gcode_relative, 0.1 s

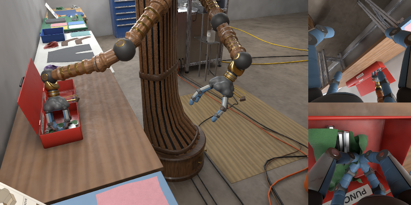R -252 -888 881, 31 -29 -90, 0 -95 30, 6, tips 0 -15 174, 10 0 171, 0 10 171, -10 0 171. L 407 -547 990, -44 -40 -81, 70 -72 -2, 160, tips 0 89 179, 90 0 179, 0 -90 179, -90 0 179. Base. Camera 643 -1505 1599, -41 76 -51, 89 46 -3

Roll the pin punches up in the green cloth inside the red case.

T1 G91 G1 X-0.9 Y0.6 Z-0.4 A0.0 B0.0 C0.0 S0.0
T1 M100 (middle) -0.1 -1.1 -0.5
T1 M100 (ring) 1.1 0.0 -0.5
T2 G91 G1 X0.0 Y0.0 Z0.0 A0.0 B0.0 C0.0 S159.5
